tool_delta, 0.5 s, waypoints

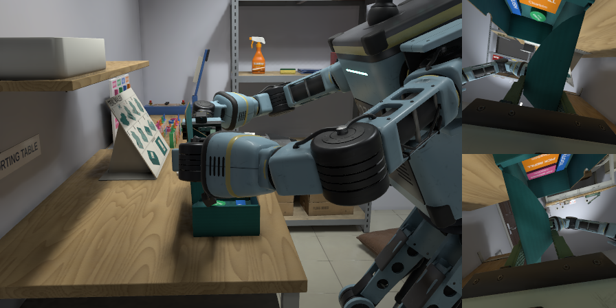R -82 257 1140, 3 21 -98, 100 -2 3, 49. L -73 260 999, -4 21 98, -100 2 -4, 53. Base. Camera 439, 0 25 97, 100 1 0

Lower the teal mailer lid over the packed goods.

R500500500500500500490 L500500499500501500493 B500500500
